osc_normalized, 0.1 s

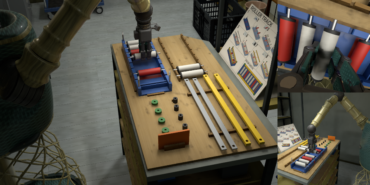R 682 28 92, 0 0 -100, -27 -96 0, 30. Base. Camera 12 -1339 989, 33 73 -60, 89 -45 -5

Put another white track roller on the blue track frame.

[0.000, 0.000, 0.000, 0.000, 0.000, 0.000, 0.97, 0.000, 0.000, 0.000]
